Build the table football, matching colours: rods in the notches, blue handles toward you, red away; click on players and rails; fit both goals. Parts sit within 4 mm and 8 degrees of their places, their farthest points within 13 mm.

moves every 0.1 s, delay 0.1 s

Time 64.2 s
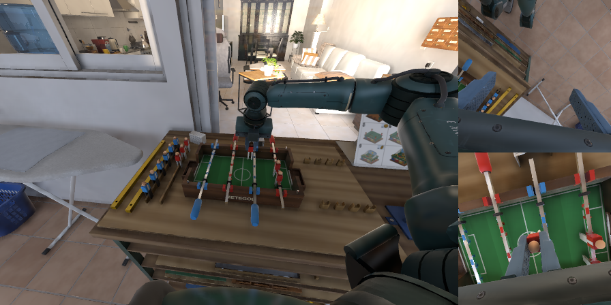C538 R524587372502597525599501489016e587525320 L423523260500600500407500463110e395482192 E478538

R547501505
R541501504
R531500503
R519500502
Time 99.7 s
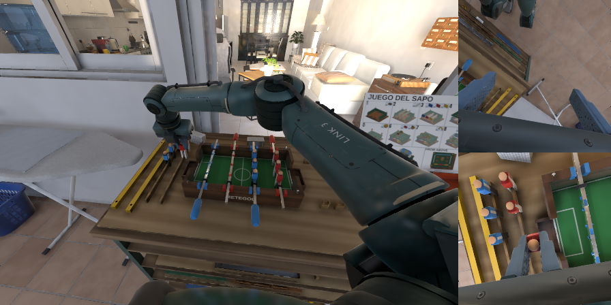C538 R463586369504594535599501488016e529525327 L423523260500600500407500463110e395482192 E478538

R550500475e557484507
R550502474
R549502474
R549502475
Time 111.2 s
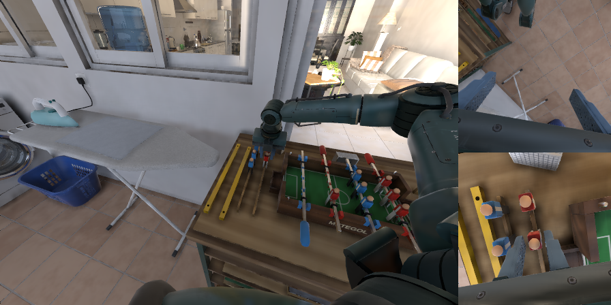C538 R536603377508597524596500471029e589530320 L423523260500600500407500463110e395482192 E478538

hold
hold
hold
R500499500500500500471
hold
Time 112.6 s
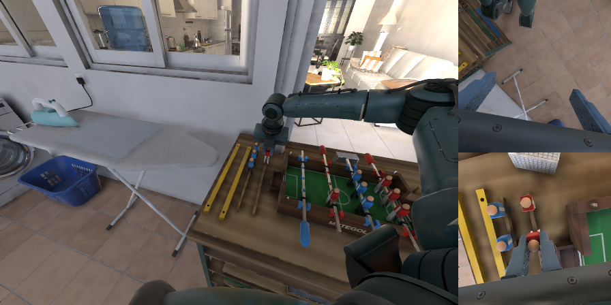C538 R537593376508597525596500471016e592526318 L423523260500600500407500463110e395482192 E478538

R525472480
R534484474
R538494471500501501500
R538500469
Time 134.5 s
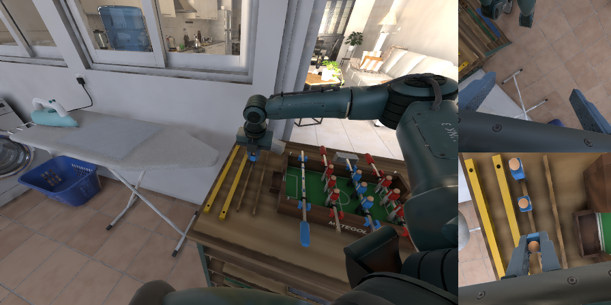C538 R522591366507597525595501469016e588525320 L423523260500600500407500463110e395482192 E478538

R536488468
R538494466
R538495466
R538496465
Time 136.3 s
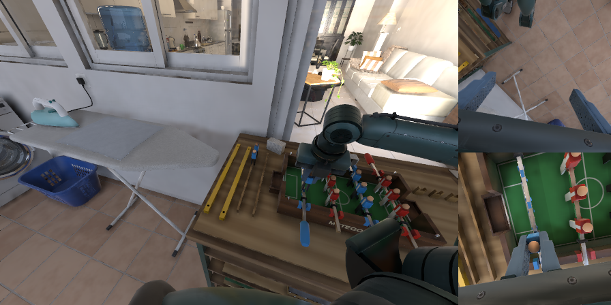C538 R558591334508597524595500469016e620539286 L423523260500600500407500463110e395482192 E478538

R500520500
R500517500501500500500
R500515500
R500513500
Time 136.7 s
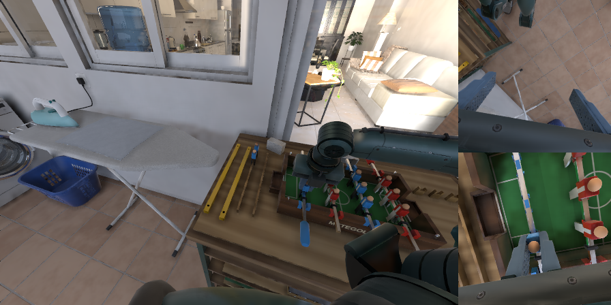C538 R558600334508597525595500469016e620540287 L423523260500600500407500463110e395482192 E478538

R500516499
R500516499498500500500
R500514499
R500508499
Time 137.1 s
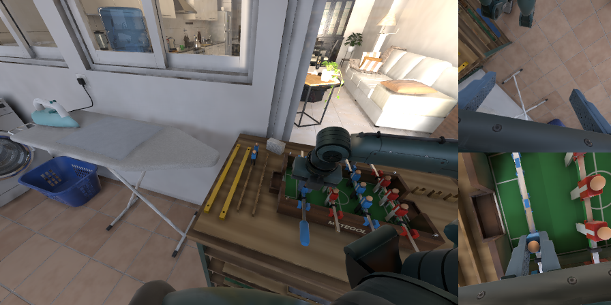C538 R558600335509596526595500469016e620540288 L423523260500600500407500463110e395482193 E478538

R499502499
R499501499
hold
R499500499
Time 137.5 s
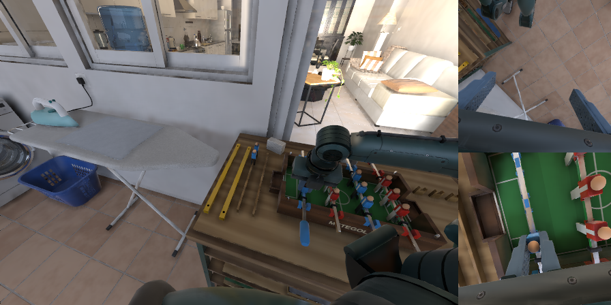C538 R558600335508596526595500469016e620540287 L423523260500600500407500463110e395482192 E478538

hold
R500500499499500500514
hold
hold
hold
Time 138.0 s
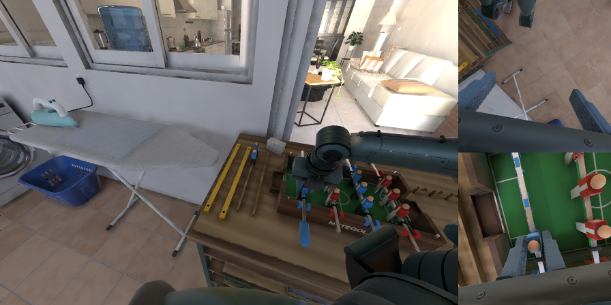C538 R557600334509596525595500468030e620540287 L423523260500600500407500463110e395482192 E478538

R500498501
R500487501
R499474501
R494464508
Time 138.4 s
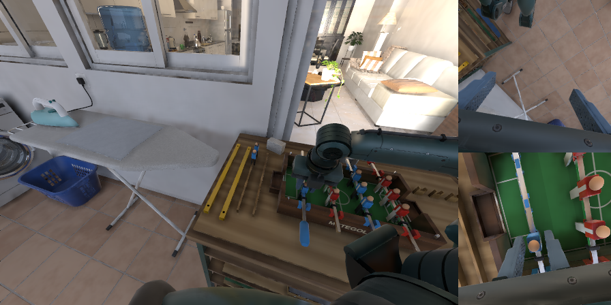C538 R557594334508596525595500469030e620539287 L423523260500600500407500463110e395482192 E478538

R488463517
R479478530e481479531
R471497540e472476540
R468506545500500500500e466478541
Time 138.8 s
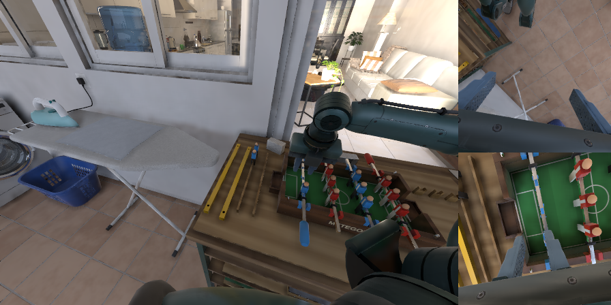C538 R551584344508596525595500469030e612531300 L423523260500600500407500463110e395482192 E478538

R468510544e464482537
R468511545
R468511544
R469510543
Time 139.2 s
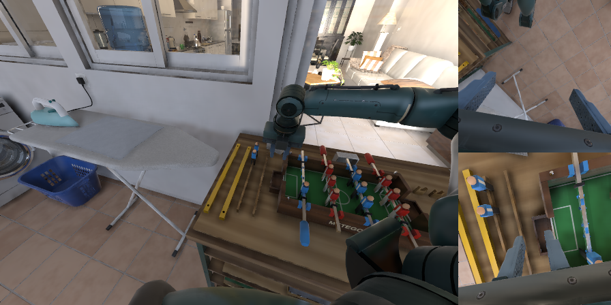C538 R537587363509597524595499469030e595525315 L423523260500600500407500463110e395482192 E478538

R471510541
R476508533
R484506523
R492504512
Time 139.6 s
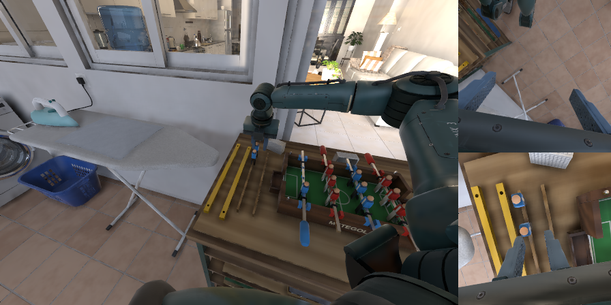C538 R525591379509597524595499469030e581526324 L423523260500600500407500463110e395481192 E478538

hold
hold
hold
hold
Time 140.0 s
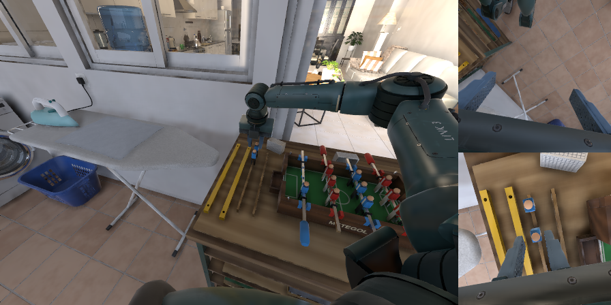C538 R524591381508597525595500469030e580527324 L423523260500600500407500463110e395482192 E478538

R500508500500500501500
R500516500e499503501
R500522500
R500522500
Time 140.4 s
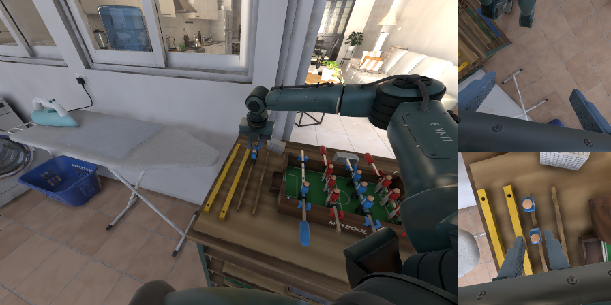C538 R524596381507597524595501469030e579528325 L423523260500600500407500463110e395482192 E478538

R500519500
R500514500
R500508500
hold
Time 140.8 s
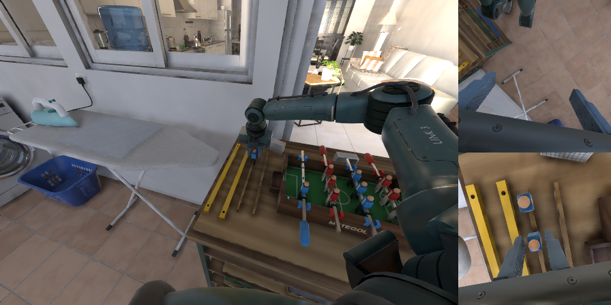C538 R524603381507597524595501469030e579531325 L423523260500600500407500463110e395482192 E478538

R500500500
hold
R500500500500500500470
hold
R500500500
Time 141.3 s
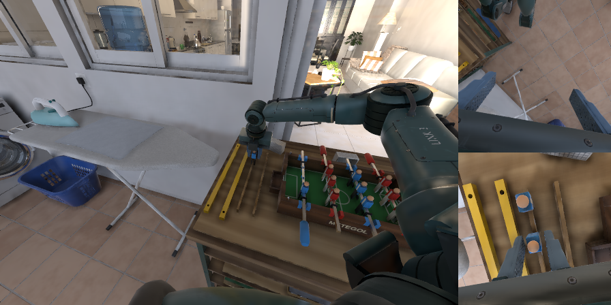C538 R524604381507597524595501469018e579531325 L423523260500600500407500463110e395482192 E478538

hold
R500498500
R500489500
R501477499
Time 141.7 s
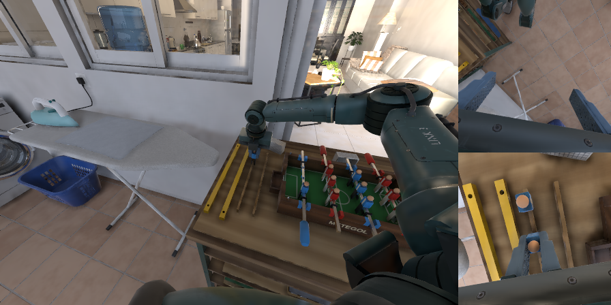C538 R524603381507597524595501469016e579530325 L423523260500600500407500463110e395482192 E478538

R505466495
R512461490e516483490
R522469481
R531480472
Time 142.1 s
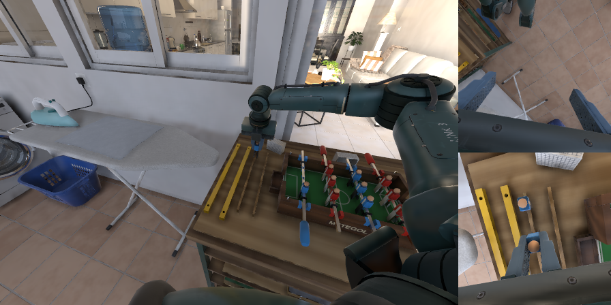C538 R528588378507597525595501469016e587525320 L423523260500600500407500463110e395482192 E478538

R536492467
R538498467
R539501466
R538502466
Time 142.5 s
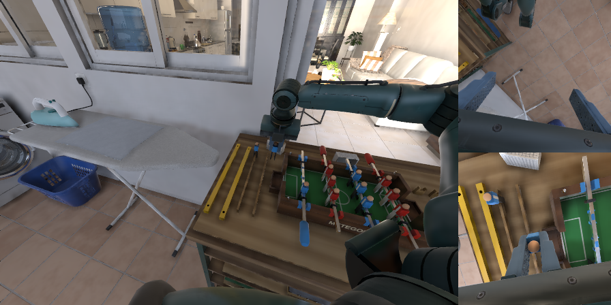C538 R543585364507597525595501469016e605529307 L423523260500600500407500463110e395482192 E478538

R536503467
R534503470499500499500
R526504477
R517505485
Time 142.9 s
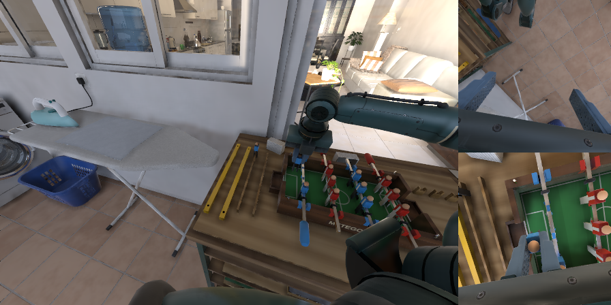C538 R558586350507597525595501469016e617536293 L423523260500600500407500463110e395482192 E478538

R509504492
hold
hold
hold
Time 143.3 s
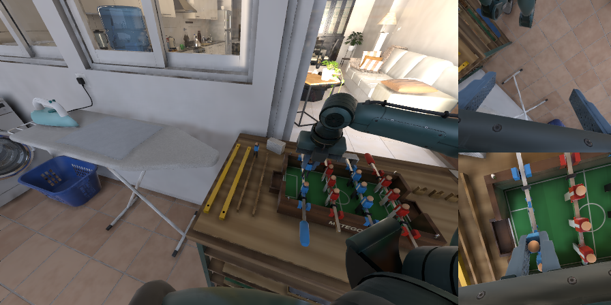C538 R562588347508597524595500469016e619537290 L423523260500600500407500463110e395482192 E478538

R500502501
R500504501
R500512501
R500519500
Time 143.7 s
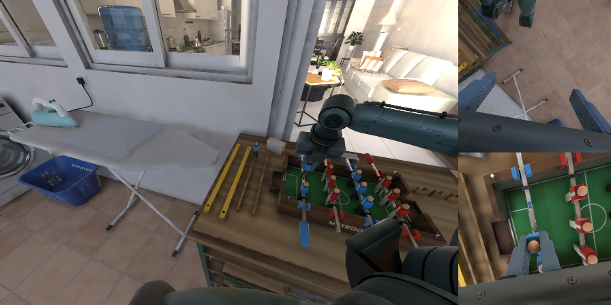C538 R562590347508597524595500469016e618538290 L423523260500600500407500463110e395482192 E478538

R500521500501500500500
R500520500
R500518499
R500515499
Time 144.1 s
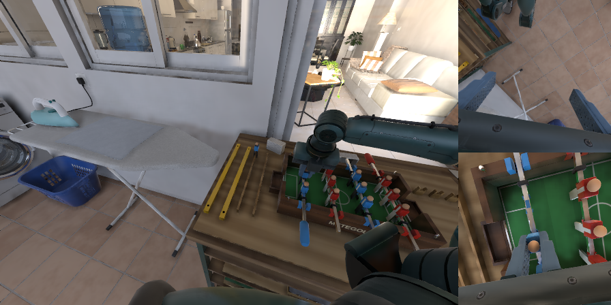C538 R562599347508597525595500469016e618538290 L423523260500600500407500463110e395482192 E478538

R500513500
R500516500
R500517500
R500515500
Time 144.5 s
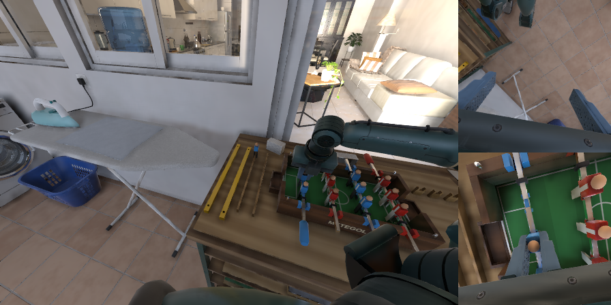C538 R562600348508596526595500469016e618539292 L423523260500600500407500463110e395482193 E478538

R500509500
R500502500
R499501500
hold
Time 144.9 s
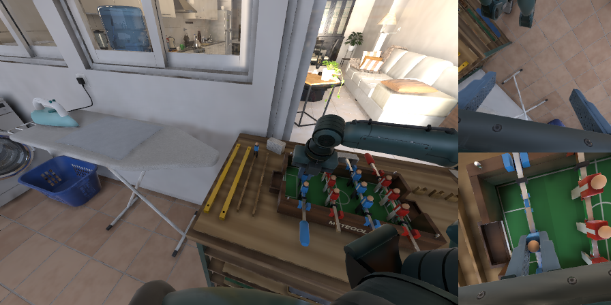C538 R561600347508596526595500469016e618539290 L423523260500600500407500463110e395482192 E478538

hold
hold
R500501499499500500514
hold
hold
